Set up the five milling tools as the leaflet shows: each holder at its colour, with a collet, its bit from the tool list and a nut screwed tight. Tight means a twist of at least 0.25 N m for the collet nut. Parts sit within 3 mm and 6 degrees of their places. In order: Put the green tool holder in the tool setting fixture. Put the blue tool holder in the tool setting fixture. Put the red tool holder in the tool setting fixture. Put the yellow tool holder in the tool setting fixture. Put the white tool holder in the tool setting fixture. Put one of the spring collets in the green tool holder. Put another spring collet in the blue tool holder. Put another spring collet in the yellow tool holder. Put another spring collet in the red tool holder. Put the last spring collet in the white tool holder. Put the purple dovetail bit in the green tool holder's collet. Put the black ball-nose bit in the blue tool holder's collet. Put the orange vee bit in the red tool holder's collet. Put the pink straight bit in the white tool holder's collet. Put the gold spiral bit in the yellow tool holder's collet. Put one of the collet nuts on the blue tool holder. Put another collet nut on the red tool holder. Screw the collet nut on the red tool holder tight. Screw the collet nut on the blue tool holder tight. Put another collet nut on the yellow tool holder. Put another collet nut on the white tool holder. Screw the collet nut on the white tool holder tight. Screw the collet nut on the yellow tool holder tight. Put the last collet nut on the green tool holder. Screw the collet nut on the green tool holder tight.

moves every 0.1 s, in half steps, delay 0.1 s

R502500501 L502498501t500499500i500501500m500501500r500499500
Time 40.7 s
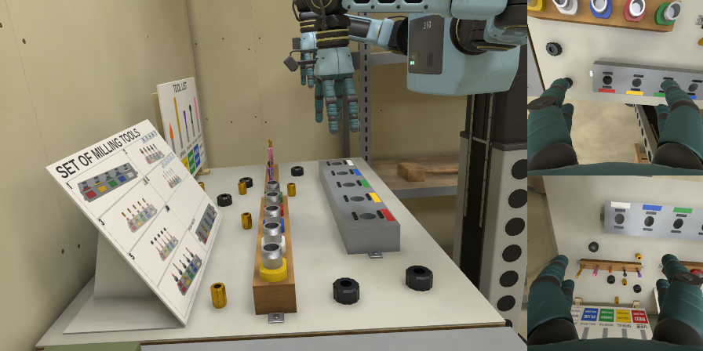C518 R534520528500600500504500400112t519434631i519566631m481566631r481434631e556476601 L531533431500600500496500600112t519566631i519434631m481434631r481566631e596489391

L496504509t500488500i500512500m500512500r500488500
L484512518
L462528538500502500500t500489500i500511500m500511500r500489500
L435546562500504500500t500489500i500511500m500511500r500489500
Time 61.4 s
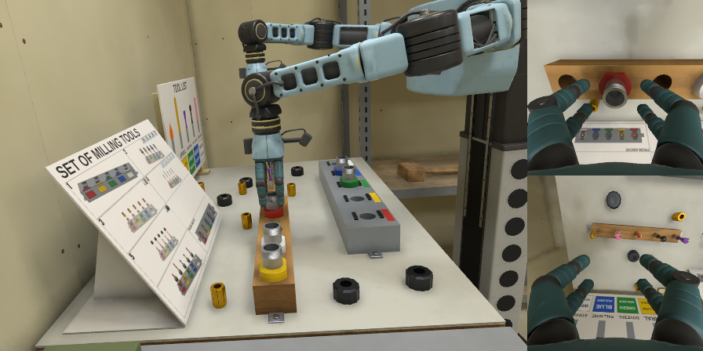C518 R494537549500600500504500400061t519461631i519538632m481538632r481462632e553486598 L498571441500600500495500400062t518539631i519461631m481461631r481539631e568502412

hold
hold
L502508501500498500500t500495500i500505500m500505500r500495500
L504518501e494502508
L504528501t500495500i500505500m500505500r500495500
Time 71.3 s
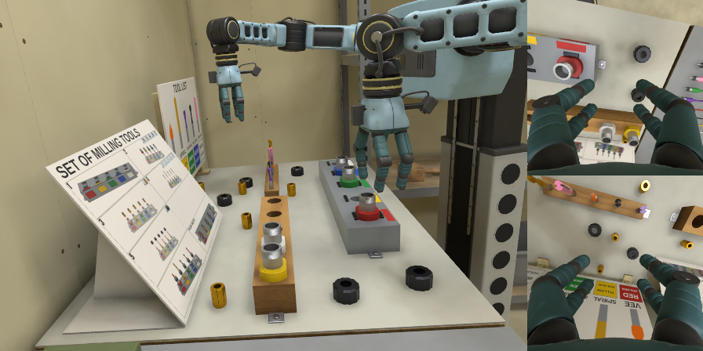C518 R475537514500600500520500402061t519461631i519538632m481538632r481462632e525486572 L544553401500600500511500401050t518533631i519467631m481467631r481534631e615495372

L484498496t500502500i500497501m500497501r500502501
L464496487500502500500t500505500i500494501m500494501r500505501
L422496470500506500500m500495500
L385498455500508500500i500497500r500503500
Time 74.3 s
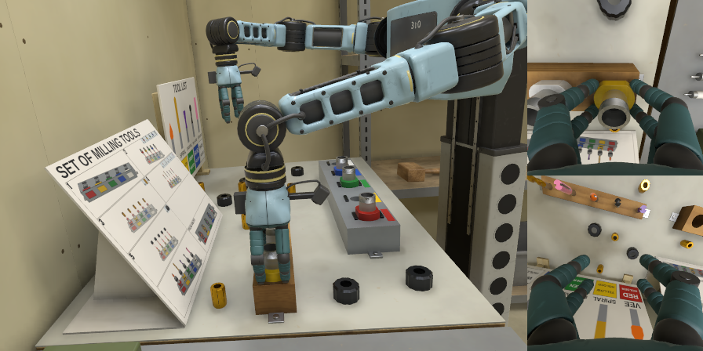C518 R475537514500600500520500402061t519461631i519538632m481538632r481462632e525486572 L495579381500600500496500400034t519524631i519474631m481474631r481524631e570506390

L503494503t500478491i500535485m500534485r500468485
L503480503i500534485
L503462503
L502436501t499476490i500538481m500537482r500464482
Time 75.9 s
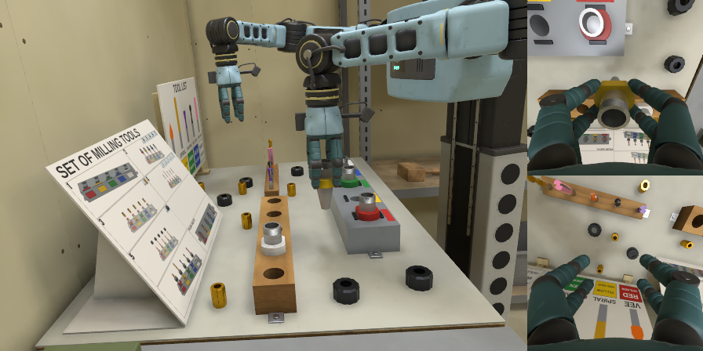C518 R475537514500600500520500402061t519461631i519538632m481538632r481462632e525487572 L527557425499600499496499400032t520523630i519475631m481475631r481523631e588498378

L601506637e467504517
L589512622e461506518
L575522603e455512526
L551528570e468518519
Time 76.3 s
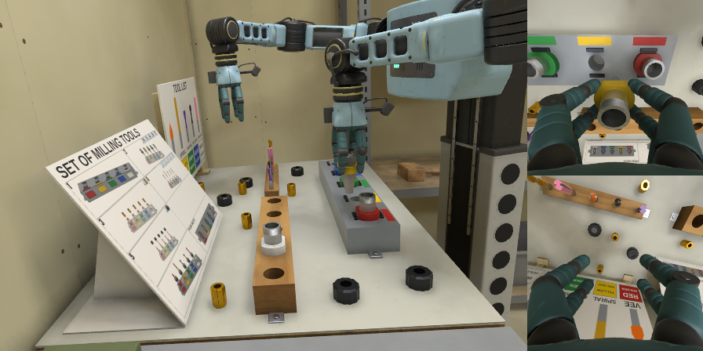C518 R475537514500600500520500402061t519461631i519538632m481538632r481462632e525486572 L542560446499600499496499400032t520523630i519475631m481475631r481523631e582499381

L531530540e479514514
L515520517e491510506
hold
hold
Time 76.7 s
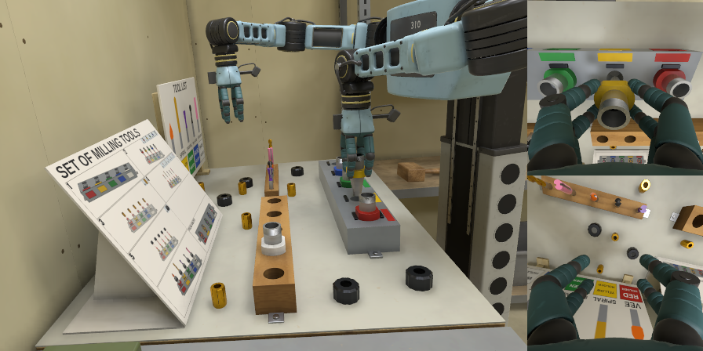C518 R475537514500600500520500402061t519461631i519538632m481538632r481462632e525486572 L546564451500600500496500400032t520523630i519475631m481475631r481523631e580501383

hold
hold
L500504502
L500512502
L502522501
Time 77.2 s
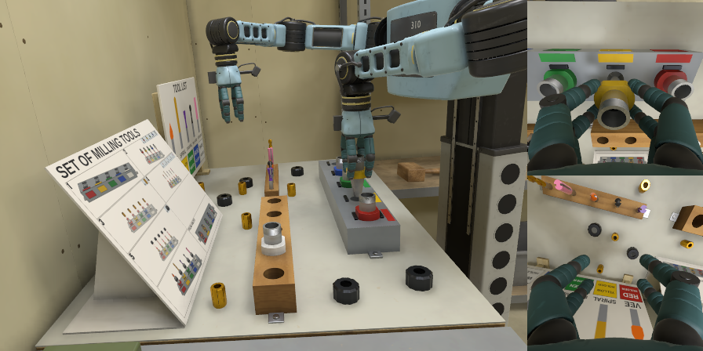C518 R475537514500600500520500402061t519461631i519538632m481538632r481462632e525486572 L546566451500600500496500400032t520523630i519475631m481475631r481523631e580502383

L502530501
L502536501
L502536500
L502534501i501545474m501544474r501458475
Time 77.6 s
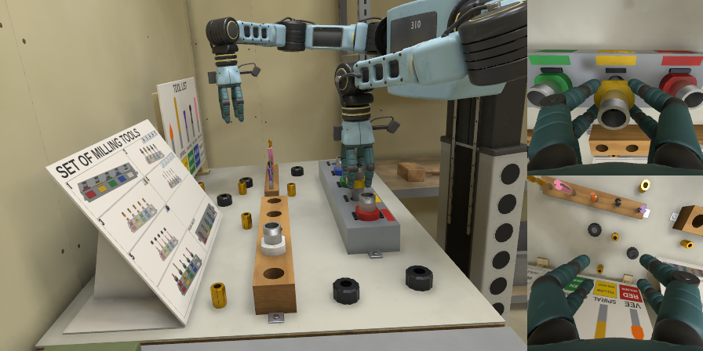C518 R475537514500600500520500402061t519461631i519538632m481538632r481462632e525486572 L546573451500600500496500400032t520523630i519475631m481475631r481523631e579505383

L504528501t499472488i501545474m501544474r501458475
L502522501i501545474m501544474r501458475
L502516501i501545474m501544474r501458475
L502512501t498472487i501544474m501543474r501458475
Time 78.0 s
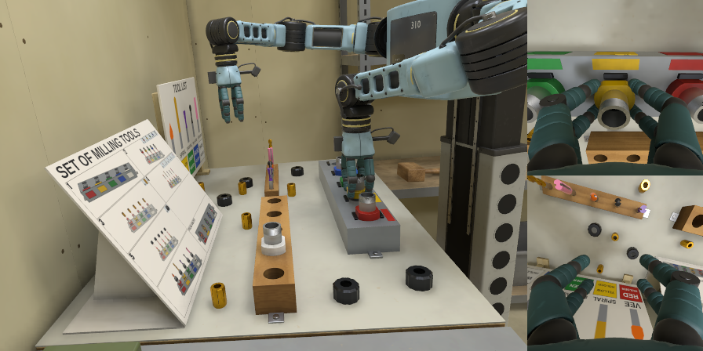C518 R475537514500600500520500402061t519461631i519538632m481538632r481462632e525486572 L546577451500600500496500400032t520523630i519475631m481476631r481523631e579507384

L503508503i501544474m501543474r501458474
Li501544474m501543474r501458474
Li502544474m502543474r502458475
Li502544474m502543474r502458474
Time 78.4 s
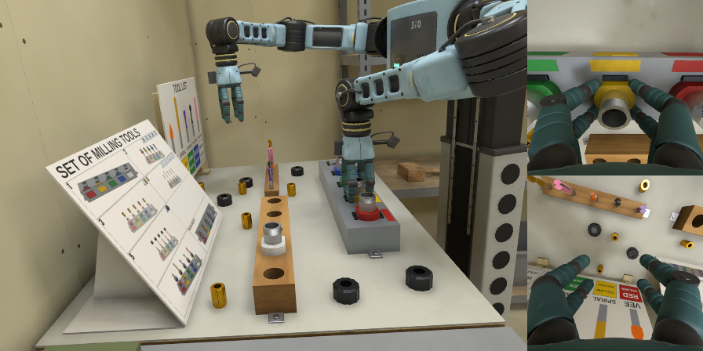C518 R475537514500600500520500402061t519461631i519538632m481538632r481462632e525486572 L546578450499600500496500400032t519523630i519475631m481476631r481523631e579507384

Li502544474m502543474r502458474
Li502544474m502543474r502458474
Li502544474m502543474r502458474
L503500503t499485495i501525491m501525491r501476491
L503500503500502500500t500499500i500499500m500499500r500499500
Lt500502500i500498500m500498500r500502500
Lt500503500i500496500m500496500r500503500
L502492501t500510500i500490500m500490500r500510500
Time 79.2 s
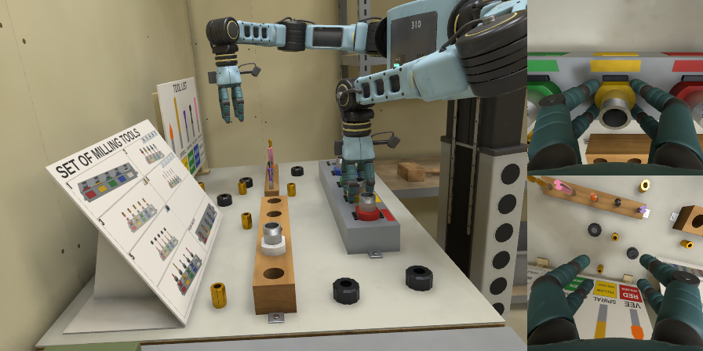C518 R475537514500600500520500402061t519461631i519538632m481538632r481462632e525486572 L546578451499600500495500400037t519526631i519473631m481473631r481527631e580507384

L502474501t499514500i500486500m500486500r500514499
L500438498500498500500i500491500m500490500r500513499
L494396493t499505500m500495500r500506500
L483368482r500501500e506440490
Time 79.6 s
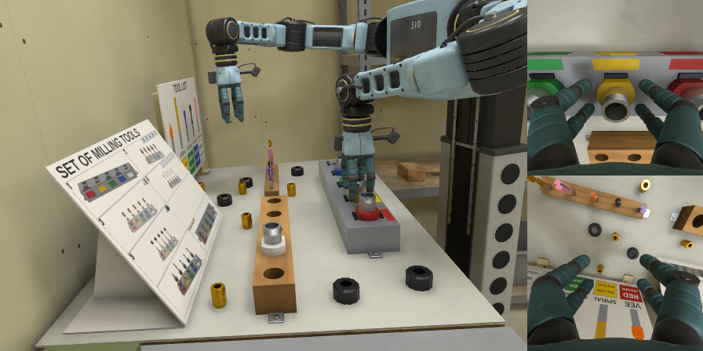C518 R475537514500600500520500402061t519461631i519538632m481538632r481462632e525486572 L546569450499600500495500400062t518540631i519462631m481462631r481540631e580504383

L467360467t500499500
L449380447
L428412427
L411454407
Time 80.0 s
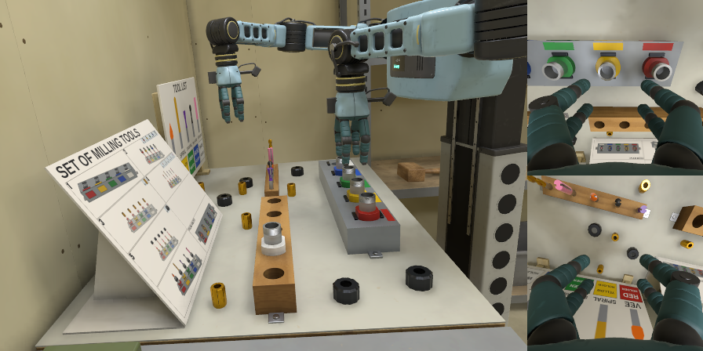C518 R475537515500600500520500402061t519461631i519538632m481538632r481462632e525486572 L537549442499600501495500400061t518539631i519462631m481461631r481539631e583495380

L394496393
L386526382
L383544379e476508512
L383552379
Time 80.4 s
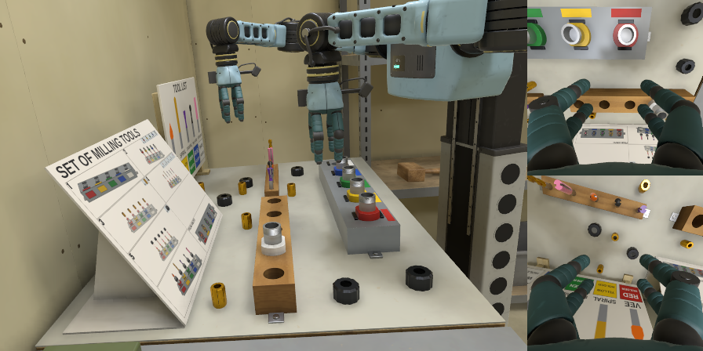C518 R475537514500600500520500402061t519461631i519538632m481538632r481462632e525486572 L521550426501600501495501400061t518539631i519462631m481461631r481539631e582496381

L386558382
L399568395
L421580415
L448580443
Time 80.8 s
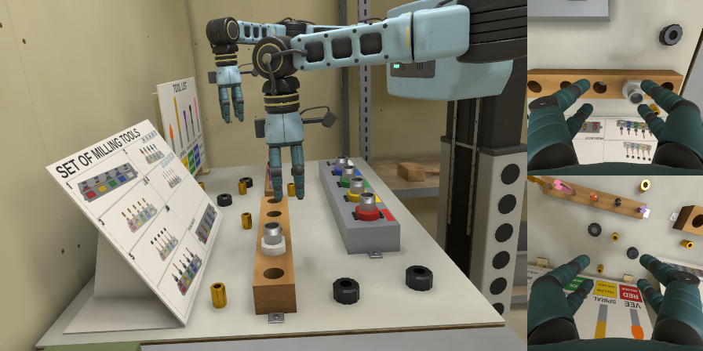C518 R475537514500600500520500402061t519461631i519538632m481538632r481462632e525486572 L500562405501600502495502400061t518539631i519462631m481461631r481539631e574500386

L474568470
L488546486
L497524497497500503500
hold
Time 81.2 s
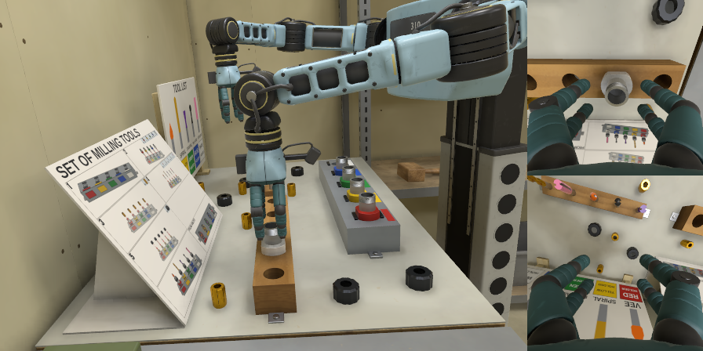C518 R475537514500600500520500402061t519461631i519538632m481538632r481462632e525486572 L496571401500600501495501400061t518539631i519462631m481461631r481539631e571504389

hold
hold
hold
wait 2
L504498499
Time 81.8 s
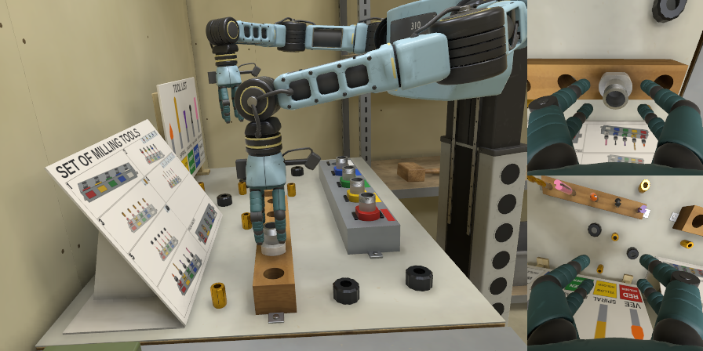C518 R475537514500600500520500402061t519461631i519538632m481538632r481462632e525486572 L496572401500600500495500400061t518539631i519462631m481461631r481539631e571504389

hold
hold
L502498501
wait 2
L503506503t500494500i500505500m500505500r500495500
L505516503
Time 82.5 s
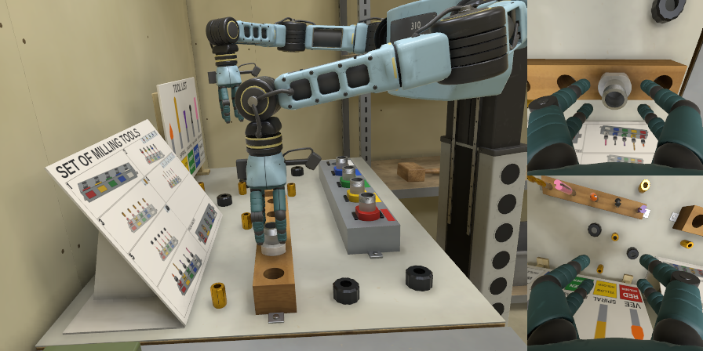C518 R475537514500600500520500402061t519461631i519538632m481538632r481462632e525486572 L496572401500600500495500400061t518539631i519462631m481461631r481539631e571504389

L505526503i500505500m500505500r500495500
L502532501t500495500i500505500m500505500r500495500
L502530501t500495500i500505500m500505500r500495500
L502524501i500505500m500505500r500495500
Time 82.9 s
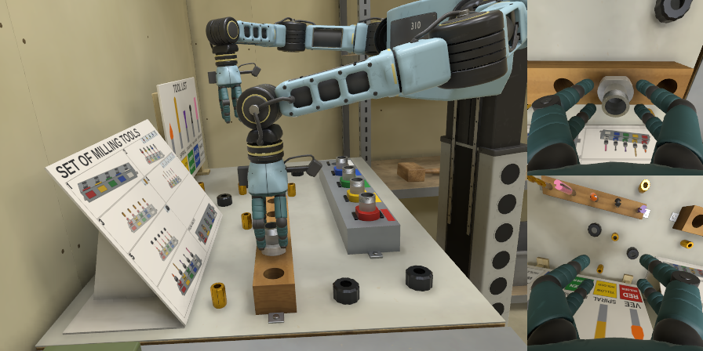C518 R475537514500600500520500402061t519461631i519538632m481538632r481462632e525486572 L496576401500600500495500400048t518531631i519467631m481467631r481533631e571506390

L502514501t500496500i500505500m500505500r500495500
Lt500496500i500505500m500505500r500495500
Lt500496500i500505500m500505500r500495500
Lt500501500i500505500m500505500r500496500
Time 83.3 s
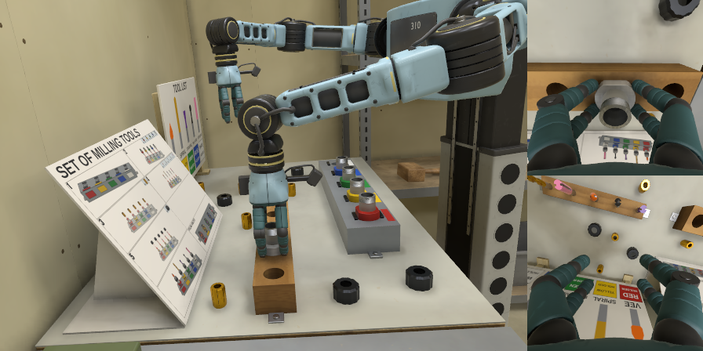C518 R475537514500600500520500402061t519461631i519538632m481538632r481462632e525486572 L496579401500600500495500400038t518528631i519474631m481473631r481527631e571507390

Lt500495499i500508498m500508498r500492499
Lt500483494i500526490m500526490r500474491
L502498501t500476492i500533485m500534485r500466486
L502494501t500478492m500532486
L502482501t500479493
L502464501i500532486r500469486
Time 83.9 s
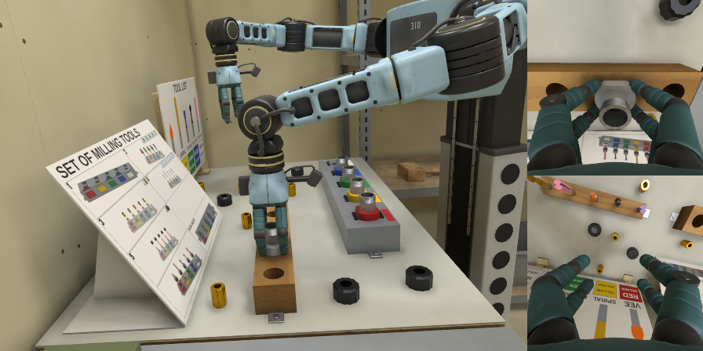C518 R475537514500600500520500402061t519461631i519538632m481538632r481462632e525486572 L496579401500600500495500400033t519524630i519475630m481476631r481525631e571507390

L503438503t499477491i500536483m500535483r500465483e499474496
L503420505t499474489i500540479m500539479r500461479e502462493
L508406515t499471487i500543475m500542475r500458475
L517408533
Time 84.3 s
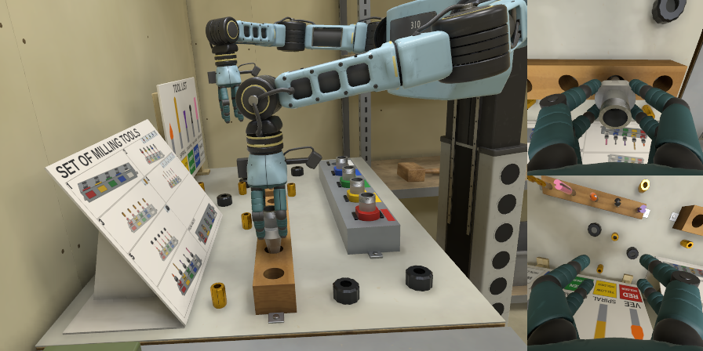C518 R475537514500600500520500402061t519461631i519538632m481538632r481462632e525486572 L497565403499600500495500400032t519524630i519476630m481476630r481524630e572501388

L529418567r500458476
L544432602
L554450631
L562464645
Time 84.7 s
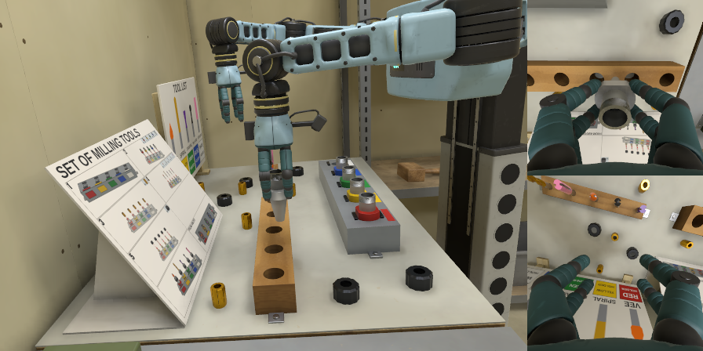C518 R475537514500600500520500402061t519461631i519538632m481538632r481462632e525486572 L504555420499600500496499400032t519524630i519476630m481476630r481524630e574497386

L565476653e476492518
L566482655e466492527
L566486655
L568486654
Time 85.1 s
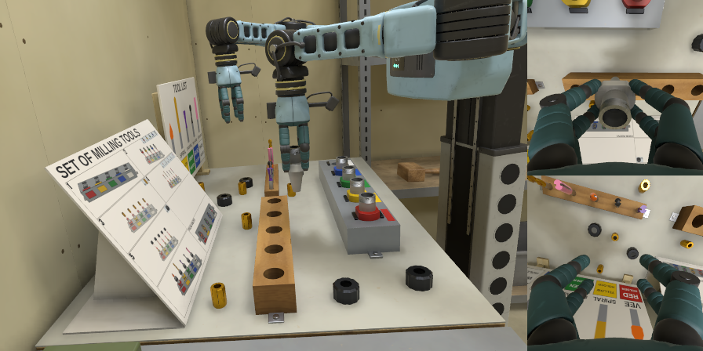C518 R475537514500600500520500402061t519461631i519538632m481538632r481462632e525486572 L515553445499600499496499400032t519524630i519476630m481476630r481524630e569496390

L568486656
L568486656
L568488656
L568488656e437498592
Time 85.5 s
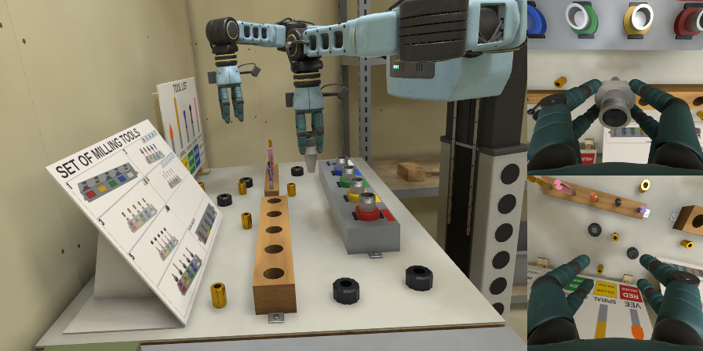C518 R475537514500600500520500402061t519461631i519538632m481538632r481462632e525486572 L525551468499600499496499400032t519524630i519476630m481476630r481524630e559496401

L568488656e438494606
L568490656e443492618
L568494656
L568500654
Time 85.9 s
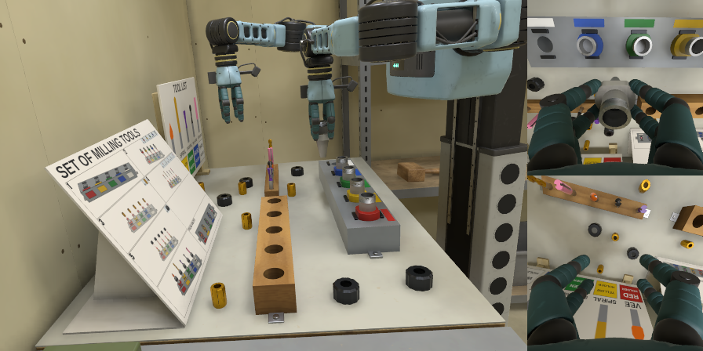C518 R475537515500600500520500402061t519461631i519538632m481538632r481462632e525486572 L537550498500600499496499400032t519524630i519476630m481476630r481524630e549495420

L567514650
L565530642
L554548616
L542558586
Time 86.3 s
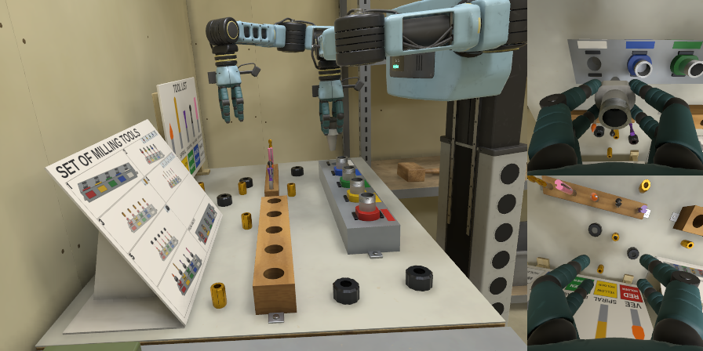C518 R475537515500600500520500402061t519461631i519538632m481538632r481462632e525486572 L546555519500600498495498400032t519524630i519476630m481476630r481524630e546498443

L525556551
L515544525
L506526509
hold
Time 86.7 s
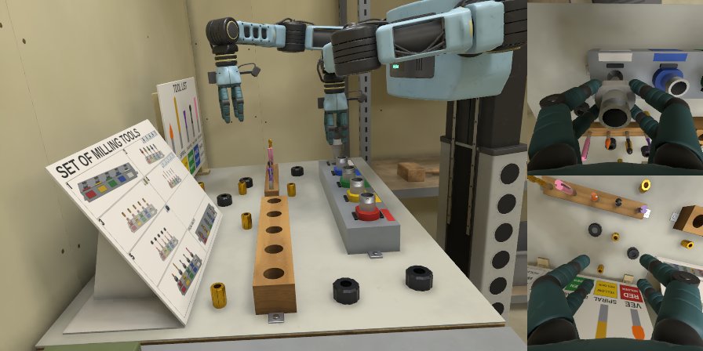C518 R475537515500600500520500402061t519461631i519538632m481538632r481462632e525486572 L549564526500600499496499400032t519524630i519476630m481476630r481524630e547502450

hold
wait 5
L503496497t499472488i501543474m501542475r501458475
Li501543474m501542475r501458475
L503496495i501543474m501542475r501458475
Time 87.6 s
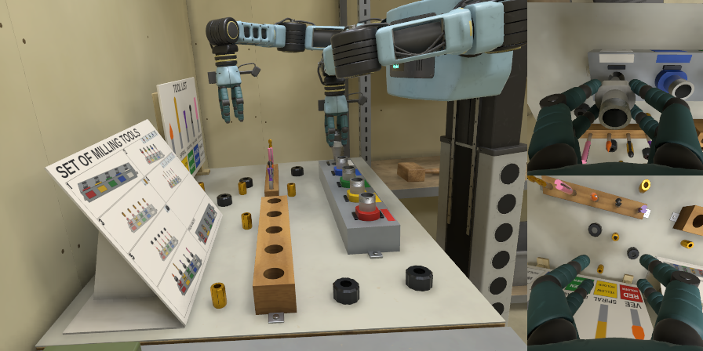C518 R475537515500600500520500402061t519461631i519538632m481538632r481462632e525486572 L549564526500600500495500400032t519524630i519476630m481476630r481524630e547503450

Li501543475m501542475r501458475
L503496497i501543475m501542475r501458475
Li501543474m501542475r501458475
Li501543474m501542475r501458475
L502500500i501543474m501542475r501458475
L501508498i501543474m501542475r501458475
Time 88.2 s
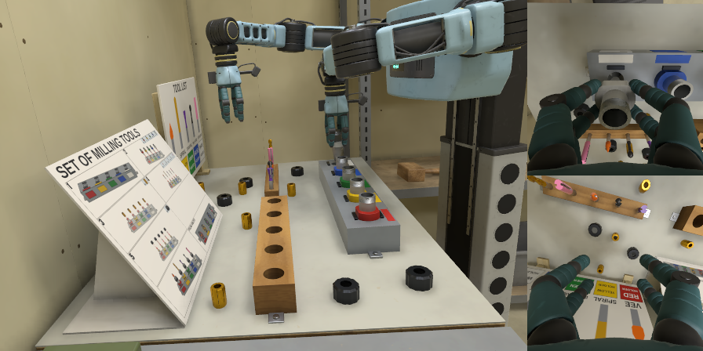C518 R475537515500600500520500402061t519461631i519538632m481538632r481462632e525486572 L549564526500600500495500400032t519524630i519476630m481476630r481524630e547503450

L501518496i501543474m501542475r501458475
L501526496i501543474m501542475r501458475
L501532498i501543474m501542475r501458475
L501536498i502543474m502542475r502458475e502512501
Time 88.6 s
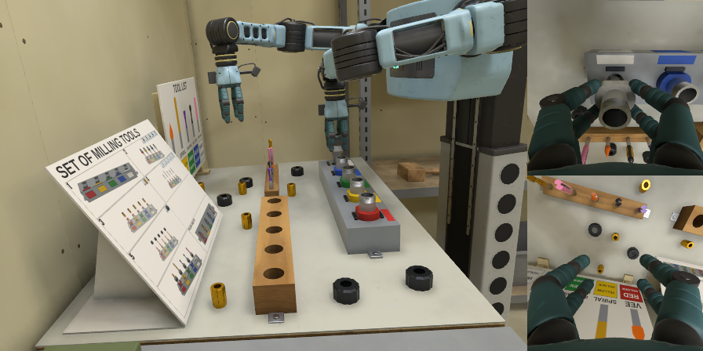C518 R475537515500600500520500402061t519461631i519538632m481538632r481462632e525486572 L549569525500600500495500400032t519524630i519476630m481476630r481524630e547505450

L502536500i502543474m502542475r502458475e503512503
L503534497i502543474m502542475r502458475e503512503
L504528499i502543474m502542475r502458475e502512501
L503520497i502543474m502542475r502458475e502510501
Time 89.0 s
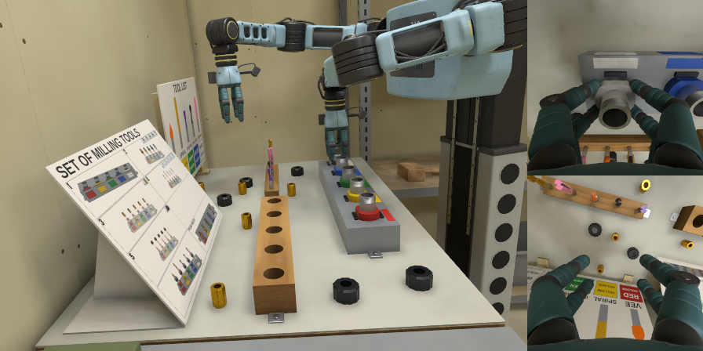C518 R475537515500600500520500402061t519461631i519538632m481538632r481462632e525486572 L549576525500600500495500400032t519524630i519476630m481476630r481524630e548507450

L502514500t499473488i502543474m502542475r502458475e502508500
L502510500i502543474m502542475r502458475e501506498
L503506497i502543474m502542475r502458475e500504502
Li502543474m502542475r502458475e500502500
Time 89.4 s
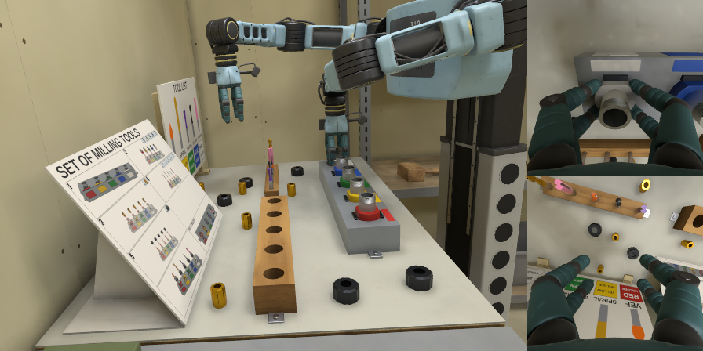C518 R475537515500600500520500402061t519461631i519538632m481538632r481462632e525486572 L549578525500600500495500400032t519524630i519476630m481476630r481524630e548508450

L503500497i502543475m502542475r502458475
Li502543475m502542475r502458475
Li502543475m502542476r502458475
Li502543475m502542476r502458475
R502500500t500505500i500496500m500496500r500504500 L503502497t499479493i502534484m502534484r502466484
R494512501500502502500 L503502497500502500500t500493498i501513496m501512496r501488496
R484528504499506504500t500505500i500496500m500496500r500504500 Lt500501500i500499500m500499500r500501500
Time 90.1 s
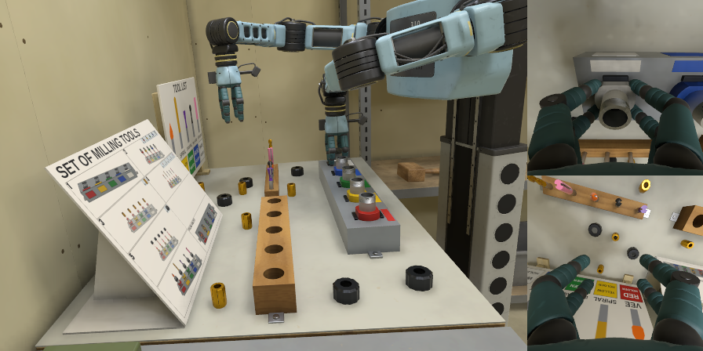C518 R474537515500600500520500402057t519464631i519537632m481537632r481463632e525486572 L549578525500600500495500400033t519524630i519476630m481476630r481524630e548509450

R465556509499516511500t500505500i500495500m500495500r500505500 Lt500503500i500497500m500497500r500503500
R450582515499526519500t500501499i500498499m500498499r500502499 L504500499t500505500i500496500m500496500r500505500
R437602518498536525500t500509498i500485497m500485497r500515497 L502486500t499507500i500494500m500494500r500507500
R433610521500542531500t500501500i500498500m500498500r500502500 L501466498500494500500t499506501i500494500m500493500r500507500
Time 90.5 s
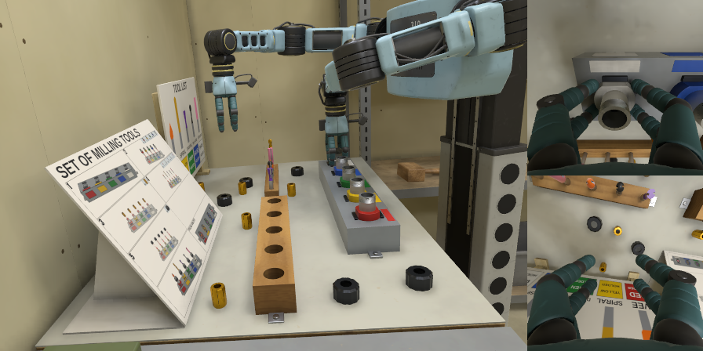C518 R466550517492600500506500400045t519470630i519530631m481530631r481470631e525492572 L549578525500600500495500400043t519530630i519471631m481471631r481529630e548509450

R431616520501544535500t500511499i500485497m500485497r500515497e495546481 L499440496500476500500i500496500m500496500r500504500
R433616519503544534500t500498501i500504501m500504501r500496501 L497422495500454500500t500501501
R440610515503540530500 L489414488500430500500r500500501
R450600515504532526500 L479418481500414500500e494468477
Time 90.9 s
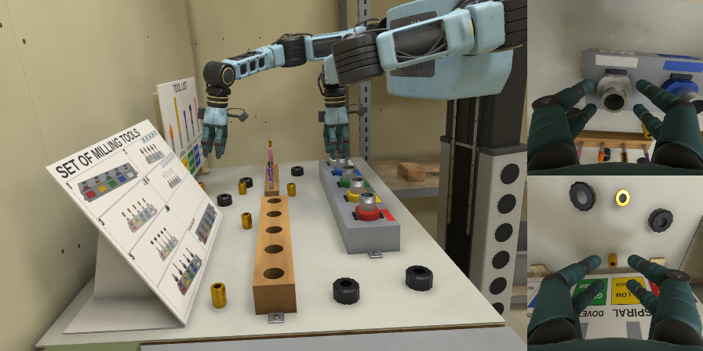C518 R454570521475597506480501402038t519473631i519526631m481526631r481474631e524500567 L548566525500600500517500402050t519533631i519467631m481467631r481533631e547504448

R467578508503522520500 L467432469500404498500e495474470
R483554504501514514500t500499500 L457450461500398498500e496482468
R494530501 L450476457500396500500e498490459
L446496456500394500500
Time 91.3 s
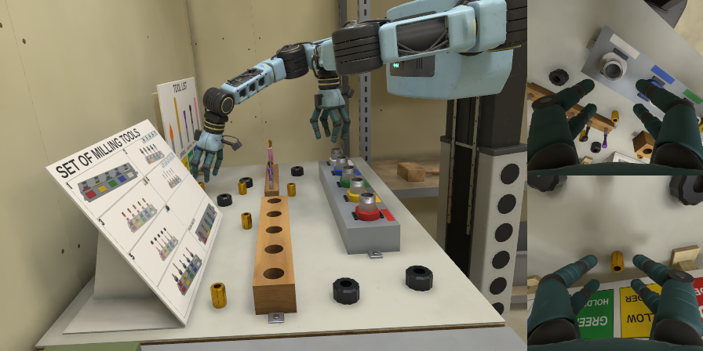C518 R449581522468594510470500405043t519470631i519530631m481530631r481470631e524506562 L541557519500600500570500428050t519533631i519467631m481467631r481533631e546500443

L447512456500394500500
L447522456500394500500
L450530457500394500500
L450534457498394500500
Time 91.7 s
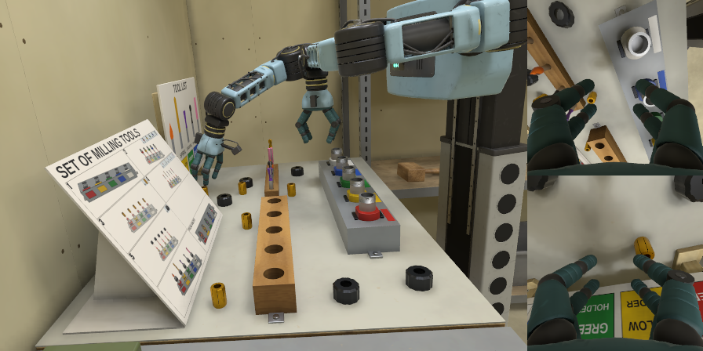C518 R448582522467594510470500405044t519470631i519530631m481530631r481470631e524506562 L532559513501600500597500476050t519533631i519467631m481467631r481533631e547503437

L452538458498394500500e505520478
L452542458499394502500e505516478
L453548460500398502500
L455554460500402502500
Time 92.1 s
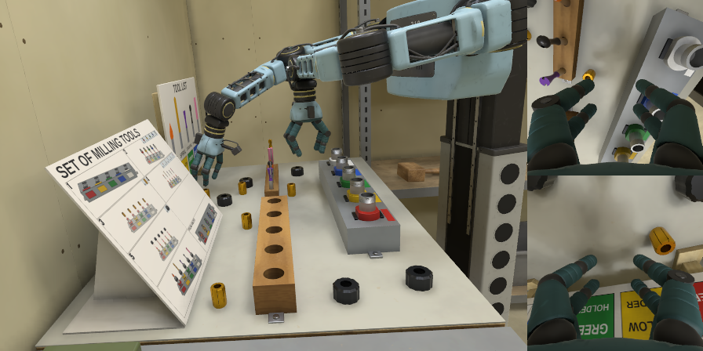C518 R448582522467594510470500405044t519470631i519530631m481530631r481470631e524507562 L524566506501600500592500539050t519533631i519467631m481467631r481533631e548506433

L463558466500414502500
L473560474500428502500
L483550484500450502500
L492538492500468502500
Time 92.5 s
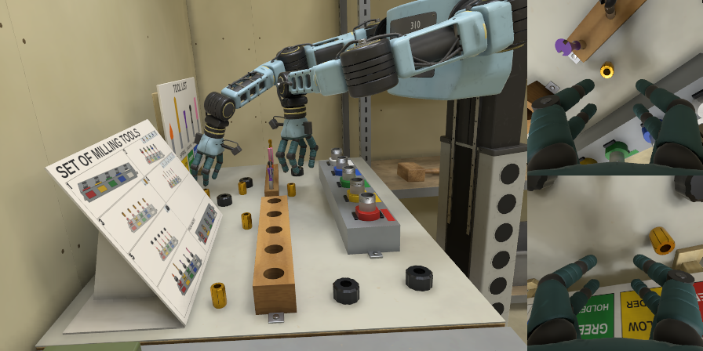C518 R448582522467594510470500405044t519470631i519530631m481530631r481470631e524506562 L517577500501600500562500578050t519533631i519467631m481467631r481533631e549512431

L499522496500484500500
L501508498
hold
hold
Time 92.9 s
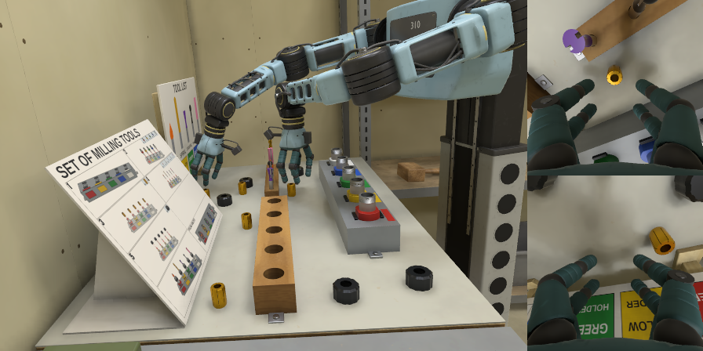C518 R448582522467594510470500405044t519470631i519530631m481530631r481470631e524506562 L516580500501600500554500584050t519533631i519467631m481467631r481533631e549514432

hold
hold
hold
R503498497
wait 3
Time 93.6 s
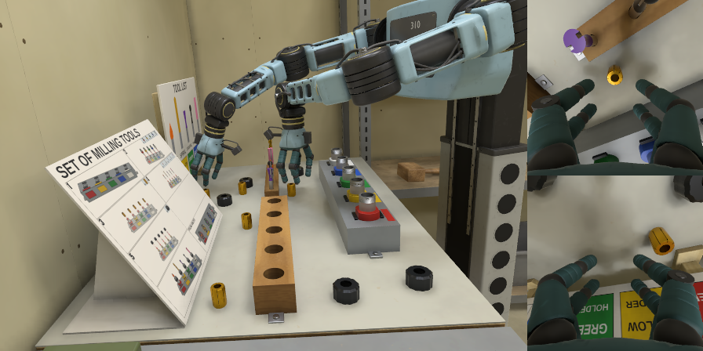C518 R448582522467594510470500405044t519470631i519530631m481530631r481470631e524507562 L516580500501600500554500584050t519533631i519467631m481467631r481533631e549514432

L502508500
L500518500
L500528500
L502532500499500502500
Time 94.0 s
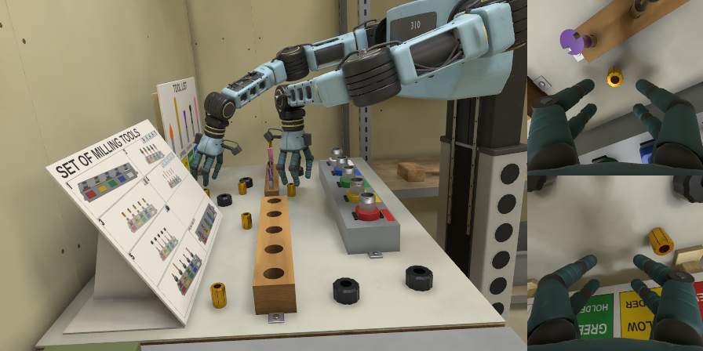C518 R448582522467594510470500405044t519470631i519530631m481530631r481470631e524507562 L516583500501600500554499584050t519533631i519467631m481467631r481533631e550515432

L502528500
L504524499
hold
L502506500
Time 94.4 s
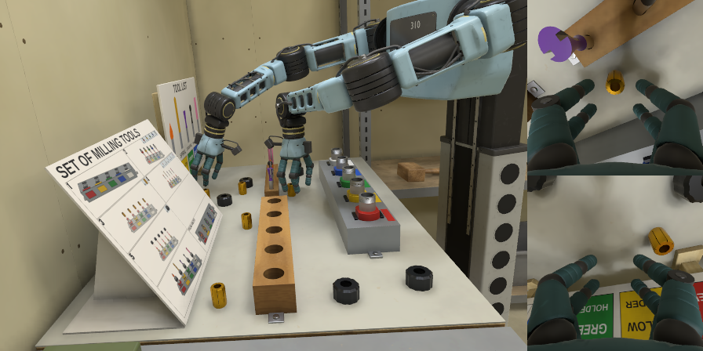C518 R448582522467594510470500405044t519470631i519530631m481530631r481470631e524507562 L516587500500600499554501584050t519533631i519467631m481467631r481533631e550517433

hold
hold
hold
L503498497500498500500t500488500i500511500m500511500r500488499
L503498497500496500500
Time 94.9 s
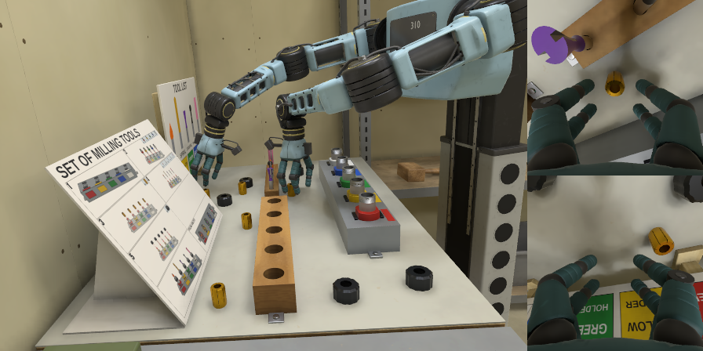C518 R448582522467594510470500405044t519470631i519530631m481530631r481470631e524507562 L516588500500600499553501585040t519527631i519471631m481471631r481528631e550517433

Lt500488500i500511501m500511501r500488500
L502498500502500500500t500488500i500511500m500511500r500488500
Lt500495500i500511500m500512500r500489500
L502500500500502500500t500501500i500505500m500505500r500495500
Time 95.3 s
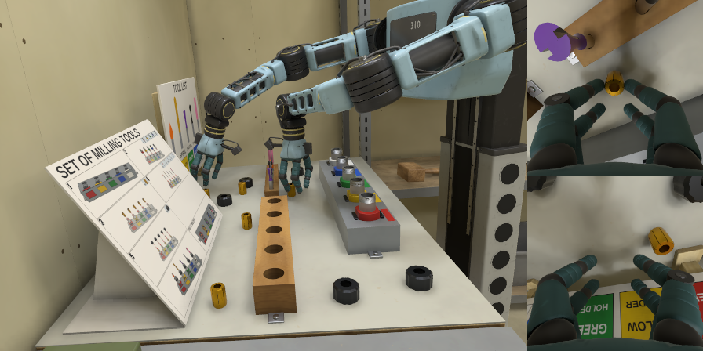C518 R448582522467594510470500405044t519470631i519530631m481530631r481470631e524507562 L516588500500600500553500585020t519517632i519481632m481484631r481515631e550517433

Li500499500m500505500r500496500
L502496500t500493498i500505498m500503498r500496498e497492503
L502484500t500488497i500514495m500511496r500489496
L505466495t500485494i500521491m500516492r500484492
